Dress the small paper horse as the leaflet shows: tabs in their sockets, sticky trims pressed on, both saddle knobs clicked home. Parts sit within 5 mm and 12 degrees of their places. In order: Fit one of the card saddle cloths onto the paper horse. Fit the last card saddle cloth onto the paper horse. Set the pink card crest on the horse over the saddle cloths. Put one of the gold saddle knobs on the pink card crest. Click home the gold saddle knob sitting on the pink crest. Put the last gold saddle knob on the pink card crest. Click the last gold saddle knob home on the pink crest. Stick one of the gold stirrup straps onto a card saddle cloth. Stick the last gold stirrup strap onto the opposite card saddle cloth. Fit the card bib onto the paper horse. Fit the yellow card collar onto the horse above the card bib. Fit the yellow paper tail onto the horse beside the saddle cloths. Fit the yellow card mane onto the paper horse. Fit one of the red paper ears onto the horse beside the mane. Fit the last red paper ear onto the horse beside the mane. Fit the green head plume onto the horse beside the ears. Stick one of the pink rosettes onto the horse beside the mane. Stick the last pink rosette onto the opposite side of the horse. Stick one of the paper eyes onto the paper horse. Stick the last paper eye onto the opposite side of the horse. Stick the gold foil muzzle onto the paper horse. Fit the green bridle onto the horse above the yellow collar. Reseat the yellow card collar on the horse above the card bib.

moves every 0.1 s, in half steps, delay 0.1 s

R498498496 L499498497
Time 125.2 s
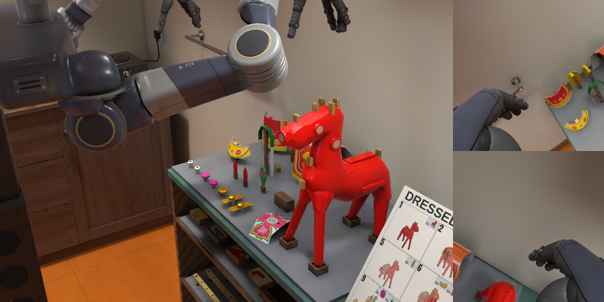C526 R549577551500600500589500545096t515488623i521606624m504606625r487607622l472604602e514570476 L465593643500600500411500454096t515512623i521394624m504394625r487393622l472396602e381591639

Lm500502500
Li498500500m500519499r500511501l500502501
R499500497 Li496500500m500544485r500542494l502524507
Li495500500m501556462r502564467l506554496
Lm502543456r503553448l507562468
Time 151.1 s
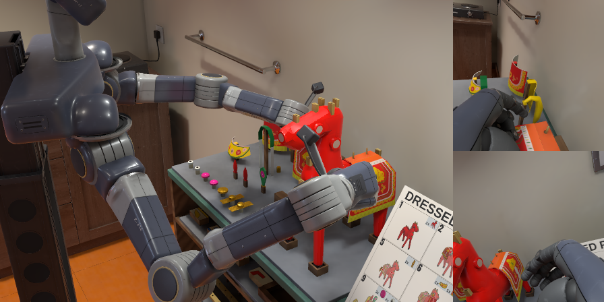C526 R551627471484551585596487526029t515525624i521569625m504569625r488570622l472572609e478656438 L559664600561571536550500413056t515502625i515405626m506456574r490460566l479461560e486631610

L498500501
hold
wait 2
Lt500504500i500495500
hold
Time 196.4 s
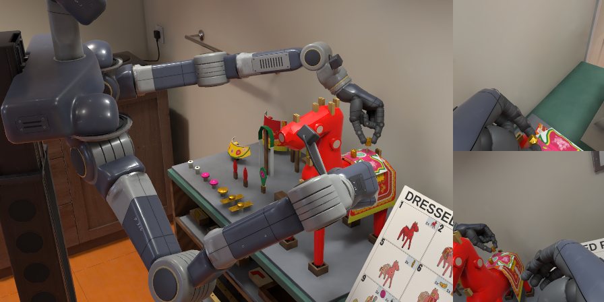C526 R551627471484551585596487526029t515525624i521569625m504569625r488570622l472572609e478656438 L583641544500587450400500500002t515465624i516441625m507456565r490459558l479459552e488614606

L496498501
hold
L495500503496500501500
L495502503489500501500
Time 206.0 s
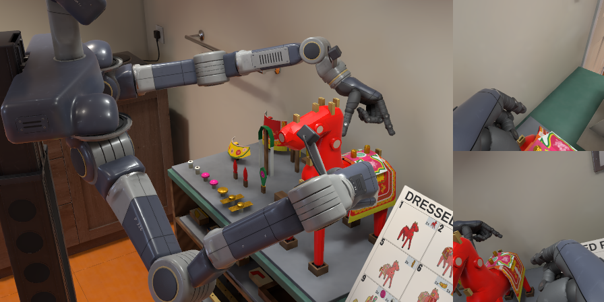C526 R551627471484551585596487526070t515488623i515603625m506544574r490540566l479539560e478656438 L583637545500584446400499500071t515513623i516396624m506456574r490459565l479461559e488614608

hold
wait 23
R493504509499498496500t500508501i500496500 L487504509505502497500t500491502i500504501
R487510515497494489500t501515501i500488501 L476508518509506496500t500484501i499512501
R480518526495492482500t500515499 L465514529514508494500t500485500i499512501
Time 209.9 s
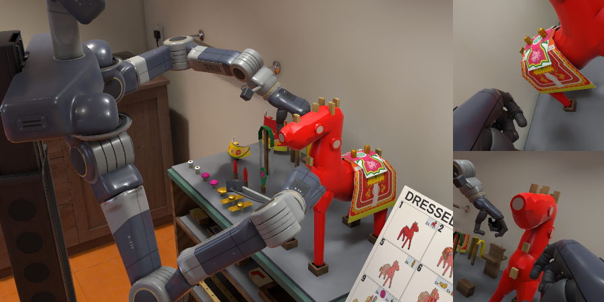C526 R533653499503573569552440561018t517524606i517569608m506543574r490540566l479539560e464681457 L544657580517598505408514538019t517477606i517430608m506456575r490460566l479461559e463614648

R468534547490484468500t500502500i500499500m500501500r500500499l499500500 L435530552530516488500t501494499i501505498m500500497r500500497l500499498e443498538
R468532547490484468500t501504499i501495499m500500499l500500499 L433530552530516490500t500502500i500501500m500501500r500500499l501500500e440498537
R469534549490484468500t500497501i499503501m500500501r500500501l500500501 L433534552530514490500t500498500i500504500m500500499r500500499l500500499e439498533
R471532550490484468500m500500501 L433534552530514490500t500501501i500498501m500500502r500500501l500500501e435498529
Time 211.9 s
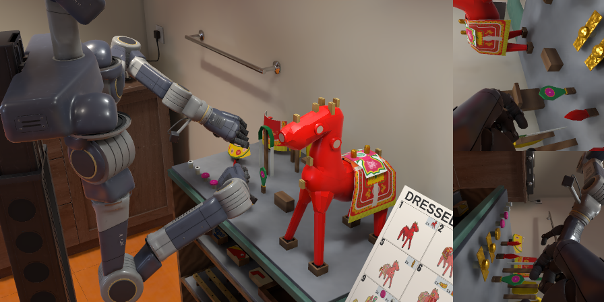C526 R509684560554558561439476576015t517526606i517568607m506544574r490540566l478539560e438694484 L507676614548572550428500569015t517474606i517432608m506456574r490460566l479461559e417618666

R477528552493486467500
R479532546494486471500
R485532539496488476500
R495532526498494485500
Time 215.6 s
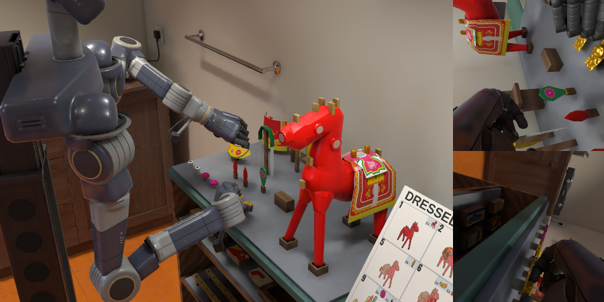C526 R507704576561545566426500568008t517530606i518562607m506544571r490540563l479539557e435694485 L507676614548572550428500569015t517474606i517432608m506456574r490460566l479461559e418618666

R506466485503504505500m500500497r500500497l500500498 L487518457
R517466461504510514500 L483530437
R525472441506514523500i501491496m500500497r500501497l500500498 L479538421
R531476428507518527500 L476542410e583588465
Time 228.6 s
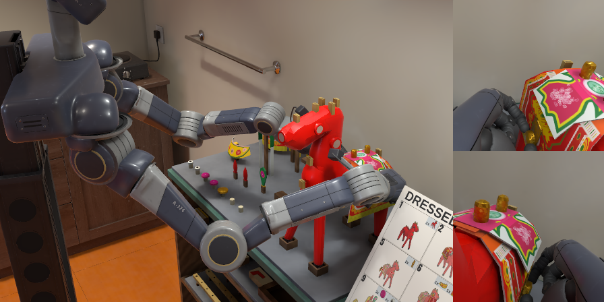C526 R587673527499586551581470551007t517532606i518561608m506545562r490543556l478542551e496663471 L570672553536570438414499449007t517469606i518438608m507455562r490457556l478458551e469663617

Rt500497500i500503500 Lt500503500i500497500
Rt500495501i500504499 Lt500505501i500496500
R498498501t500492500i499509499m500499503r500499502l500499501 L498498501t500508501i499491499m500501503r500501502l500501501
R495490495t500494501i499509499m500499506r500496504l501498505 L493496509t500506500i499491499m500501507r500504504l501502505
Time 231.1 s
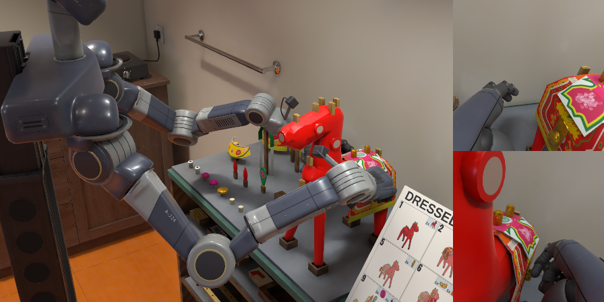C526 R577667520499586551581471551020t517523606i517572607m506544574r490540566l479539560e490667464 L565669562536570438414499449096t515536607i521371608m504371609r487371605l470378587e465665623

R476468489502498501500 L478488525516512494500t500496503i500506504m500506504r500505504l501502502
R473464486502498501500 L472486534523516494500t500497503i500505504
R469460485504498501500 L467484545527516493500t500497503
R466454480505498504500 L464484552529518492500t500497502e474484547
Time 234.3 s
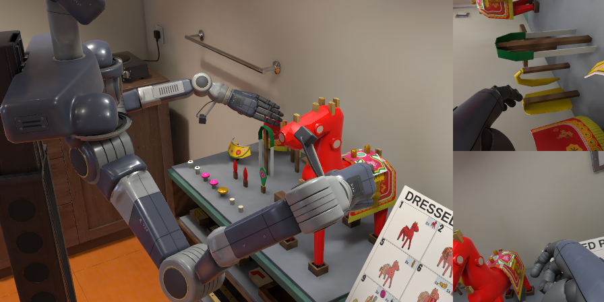C526 R550627470484551585596487526020t517523606i517572607m506544574r490540566l479539560e482659443 L528676663571558541444510582096t515527615i521380615m504379616r487379613l472383592e403659654

L513524527516508496500
L518516518507504498500
L512508508
hold
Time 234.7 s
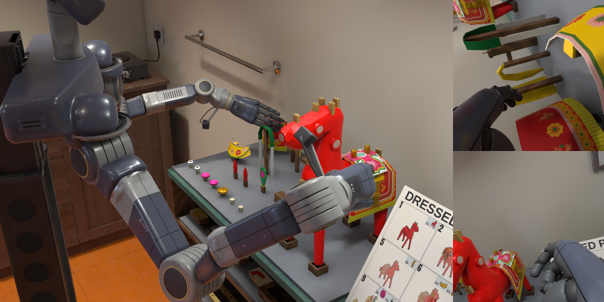C526 R550627470484551585596487526020t517523606i517572607m506544574r490540566l479539560e482659443 L531682670577547544450500587096t515527615i521380615m504379616r487379613l472383592e407663652

hold
hold
hold
hold
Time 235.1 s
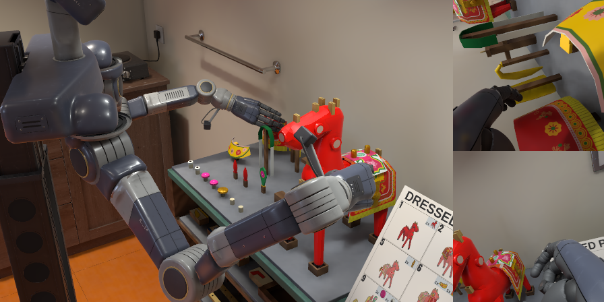C526 R550627470484551585596487526020t517523606i517572607m506544574r490540566l479539560e482659443 L532683671577547544450500587096t515527615i521380615m504379616r487379613l472383592e407663652

L507504506
L516508511
L521512512
L523514513
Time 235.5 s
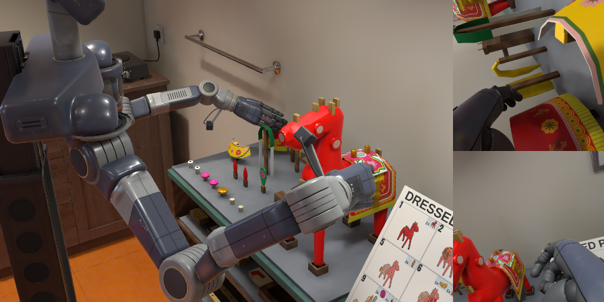C526 R550627470484551585596487526020t517523606i517572607m506544574r490540566l479539560e482659443 L534684672577547544450500587096t515527615i521380615m504379616r487379613l472383592e410663652

L521514514502498501500
L518510511
L514506510
L510506507
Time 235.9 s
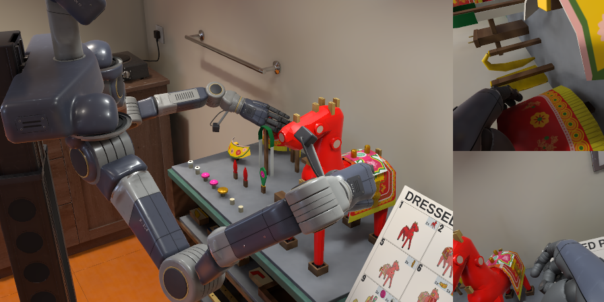C526 R550627470484551585596487526020t517523606i517572607m506544574r490540566l479539560e482659443 L539687675576547545449499586096t515527615i521380615m504379616r487379613l472383592e415663652

hold
hold
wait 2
Lt500497502i500504503m500504503r500504503l500503503
Lt500495503i500505504m500505504r500505504l500504504
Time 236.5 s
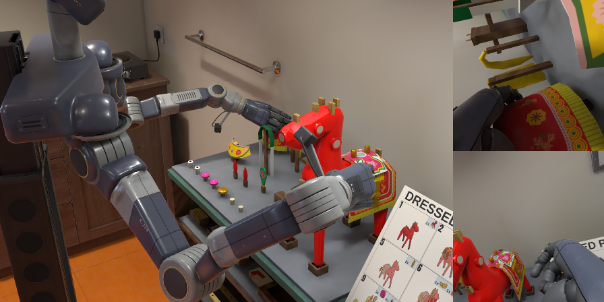C526 R550627470484551585596487526020t517523606i517572607m506544574r490540566l479539560e482659443 L540688676576547545449499586096t515527615i521380615m504379616r487379613l472383592e417663652

Li500505504m500505504r500505504l500504504
Lt500498501i500501500m500506503r500505503l500505504
Lt500501499m500506504r500501501l500505504
Lm500506503
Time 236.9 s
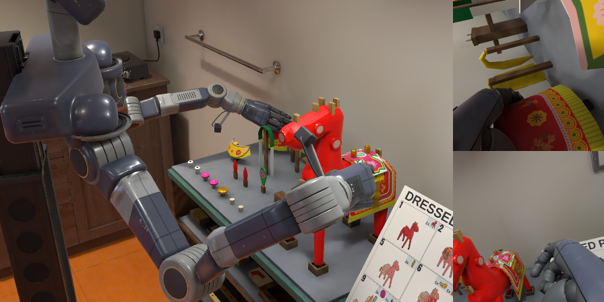C526 R550627470484551585596487526020t517523606i517572607m506544574r490540566l479539560e482659443 L540688676576547545449499586096t515525616i521383618m504385621r487384617l472387596e417663652

Lm500505503l500504503
Li500499500m500506502r500501500l500508505
Lt499497501i500501500m500501500r500503501l500502501
Lt499493503i500503501
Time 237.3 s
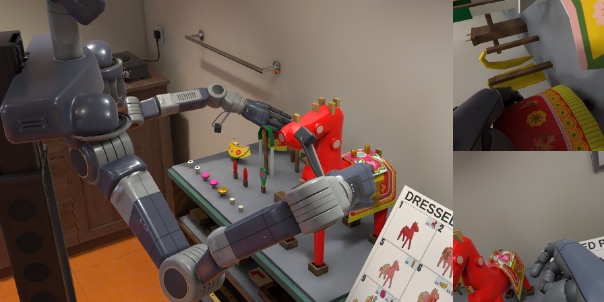C526 R550627470484551585596487526020t517523606i517572607m506544574r490540566l479539560e482659443 L540688676576547545449499586096t516526615i521383617m504391624r487384617l472394601e417663652

Lt500489505i500505502m500502500
Lm500504501r500502501
L500496500t499493503i500505503m500506502r500503501l500501501
L500488500i500507503e500490506
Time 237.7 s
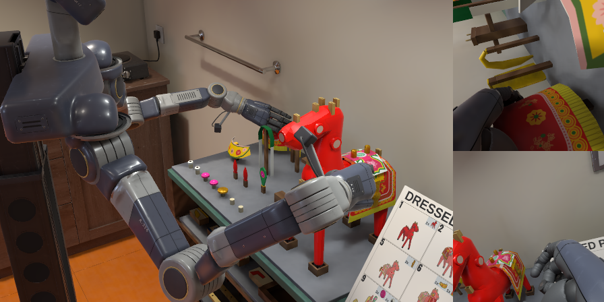C526 R550627470484551585596487526020t517523606i517572607m506544574r490540566l479539560e482659443 L540687676576547545449499586096t517521618i521383617m504390623r487385617l472393601e417663652

L498476499t497495501m501506501e499484512
L495460495t496495501e494478515
L491448487500502500500e489474516
L481436472500506500500e481470517
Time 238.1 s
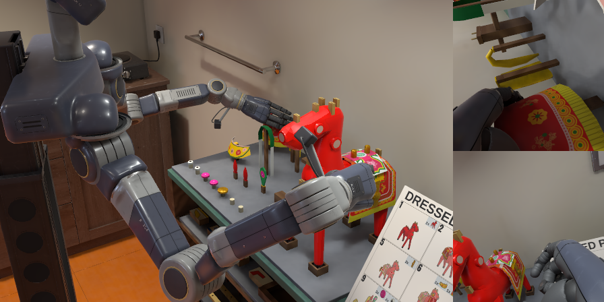C526 R550627470484551585596487526020t517523606i517572607m506544574r490540566l479539560e482659443 L540683675576547545449499586096t517521618i521384618m504391624r487386617l472395602e416660654

L474426453499508502500e474466520
L478420440499506502500e477458523
L488418434502504501500e487452523
L497420429502504501500e500448523
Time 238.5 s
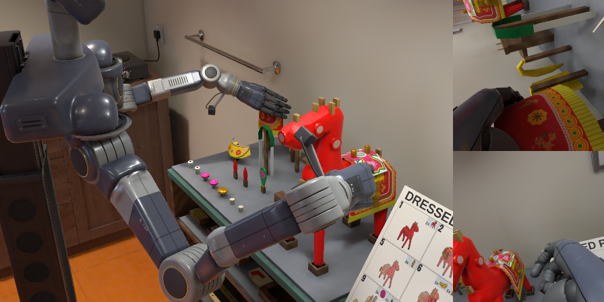C526 R550627470484551585596487526020t517523606i517572607m506544574r490540566l479539560e482659443 L536667666577548542453499588096t516521618i521384618m504391624r487386617l472395602e411653658

L503424424500504500500t497496501e510446522
L505434416500504500500e517448519
L503444409502502499500e518448518
L498456404502502499500e523454513
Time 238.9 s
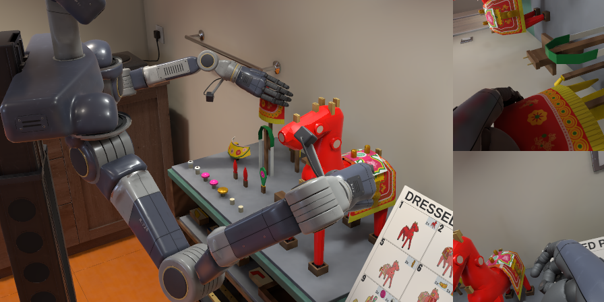C526 R550627470484551585596487526020t517523606i517572607m506544574r490540566l479539560e482659443 L536651649578548540456498590096t516521618i521384618m504391624r487386617l472395602e412641663

L494470398e529466508
L490482395500504500500
L488490395
L486498396500504500500
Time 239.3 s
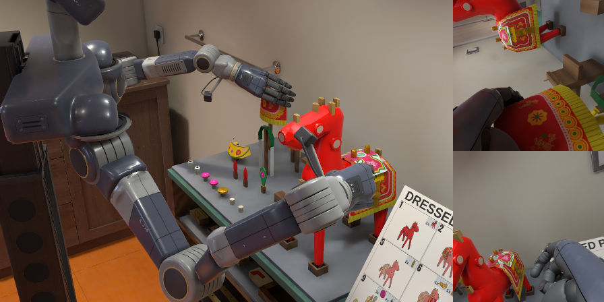C526 R550627470484551585596487526020t517523606i517572607m506544574r490540566l479539560e482659443 L535644627579547540457496590096t515521618i521384618m504391624r487386617l472395602e418633665

L482502395
L480506396502502501500
L480508396502502501500
L480512396500504500500
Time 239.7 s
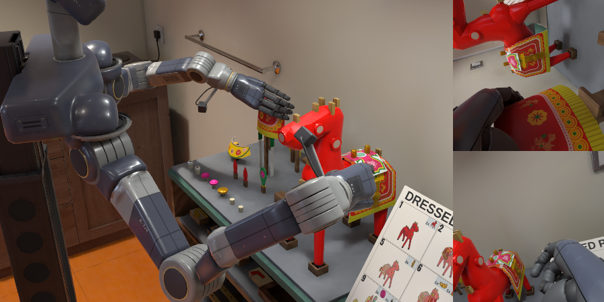C526 R550627470484551585596487526020t517523606i517572607m506544574r490540566l479539560e482659443 L532644604580546538459495591096t515521618i521384618m504391624r487386617l472395602e430637663

L480514396
L480516396500502500500t499496501r500503501e588516454
L480516396502504501500e590512447
L479516398e588514438
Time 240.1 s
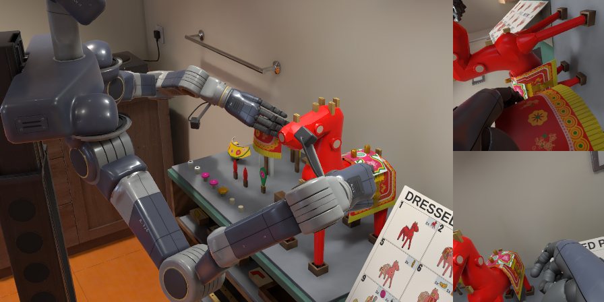C526 R550627470484551585596487526020t517523606i517572607m506544574r490540566l479539560e482659443 L528648581580547537461495592096t515521618i521384618m504392624r487387618l472395602e448642654

L481518399501502498500m499504501r500499500e585512427
L483520398
L485522398
L490522397499500498500
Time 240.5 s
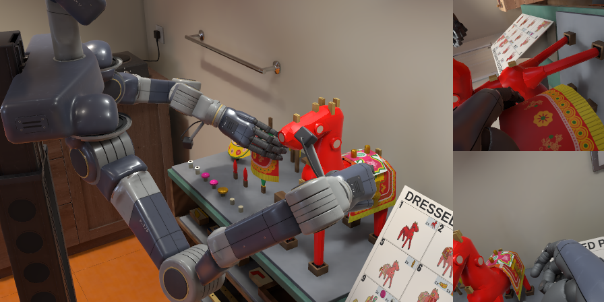C526 R550627470484551585596487526020t517523606i517572607m506544574r490540566l479539560e482659443 L525652558581546536462494592096t515520618i521385618m504393624r487387618l472395602e467644638

L498522398499498498500
L512522399499496498500e548502397
L529520404496494499500e537496400
L554512420496490499500e527492412
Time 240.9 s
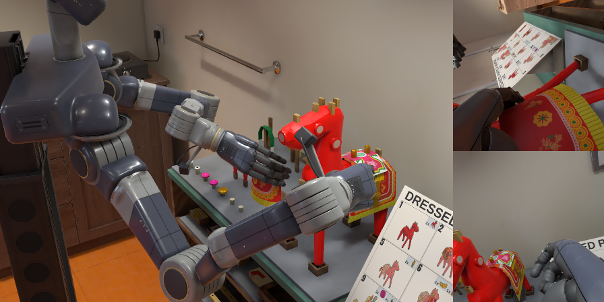C526 R550628470484551585596487526020t517523606i517572607m506544574r490540566l479539560e482659443 L525657535581545538460495591096t515520618i521385618m504393624r487387618l472395602e480647615

L574506438494488498500e519488424
L578498466494488500500
L573492492494492500500
L554496507
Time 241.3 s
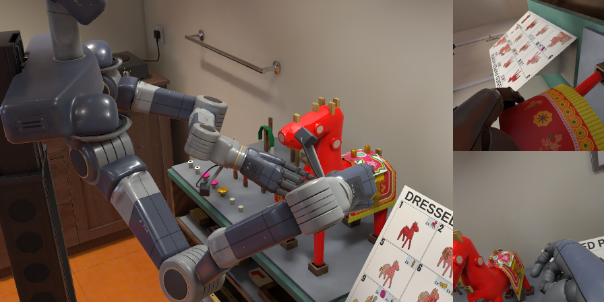C526 R550628470484551585596487526020t517523606i517572607m506544574r490540566l479539560e482659443 L539659521577546544451498587096t515520618i521385618m504393624r487387618l472395602e485644599

L535500516498500499500
L517498513
hold
Lt500497501i500506502
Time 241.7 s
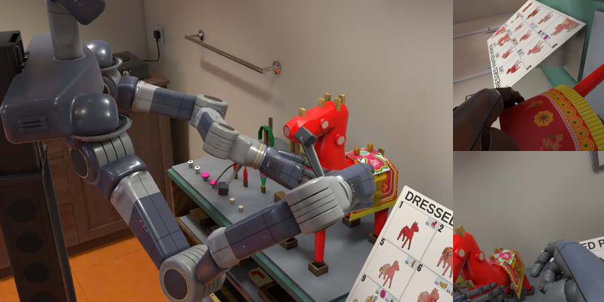C526 R550627470484551585596487526020t517523606i517572607m506544574r490540566l479539560e482659443 L548659523576547545450499586096t515520618i521385618m503393624r487387618l472395602e485644599

hold
hold
L499496502499498504500
L499494502500496508500
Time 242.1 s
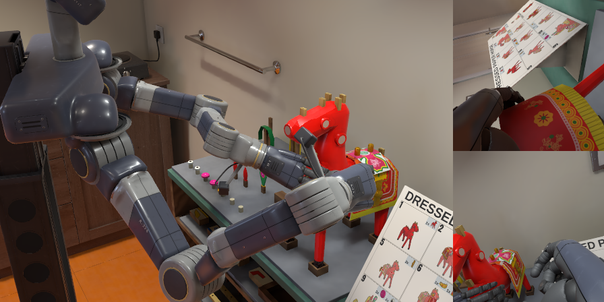C526 R550628470484551585596487526020t517523606i517572607m506544574r490540566l479539560e482659443 L548659523576547544450499587096t516521618i521385618m503393624r487387618l472395602e485644599

L498492499501496511500
L496492499502498509500
L496494501500498506500
hold
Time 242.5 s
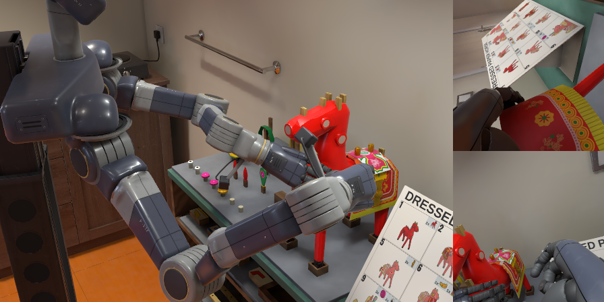C526 R550628470484551585596487526020t517523606i517572607m506544574r490540566l479539560e482659443 L548658523571552547448495585096t516521618i521385618m503393624r487387618l472395602e486642597

L498502501
L498508501
L498510501
L498510501
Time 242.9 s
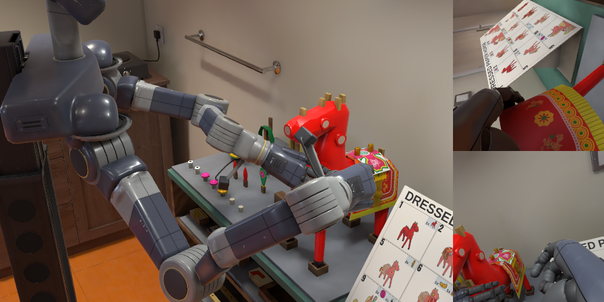C526 R550627470484551585596487526020t517523606i517572607m506544574r490540566l479539560e482659443 L548659522571553547447495585096t516521618i521385618m503393624r487387618l472395602e486642596

L498510501i500506503m501504501
L499512504
hold
L503506505500500500500
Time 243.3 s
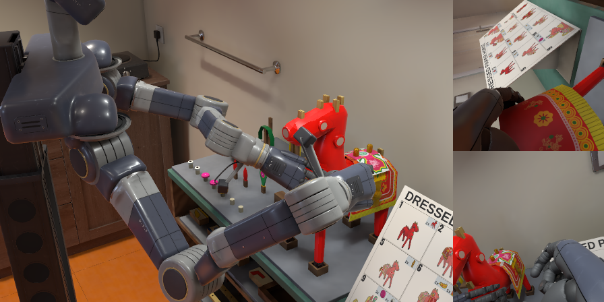C526 R550627470484551585596487526020t517523606i517572607m506544574r490540566l479539560e482659443 L547660522571553547448495585096t515521618i521385618m504393624r487387618l472395602e485643596

hold
hold
hold
hold
